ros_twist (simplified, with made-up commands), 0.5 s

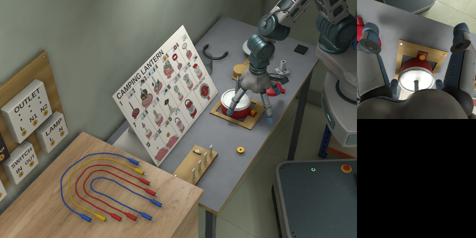R 419 -26 46, 2 -1 -100, 89 46 2, 160, tips 0 -111 148, 110 0 149, 0 99 155, -97 0 155. Base. Camera 673 1286 1370, 1 -68 -73, -100 2 -3

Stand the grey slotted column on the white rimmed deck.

twist: {linear: {x: 0.000, y: 0.000, z: 0.041}, angular: {x: 0.00, y: 0.00, z: 0.00}}
gripper: {position: 0.160}
thumb: {thumb_x: 0.000, thumb_y: 0.000, thumb_z: 0.000}
index: {index_x: 0.000, index_y: 0.000, index_z: 0.000}
middle: {middle_x: 0.000, middle_y: 0.000, middle_z: 0.000}
ring: {ring_x: 0.000, ring_y: 0.000, ring_z: 0.000}
cmd_vel: {linear: {x: 0.000, y: 0.000}, angular: {z: 0.000}}
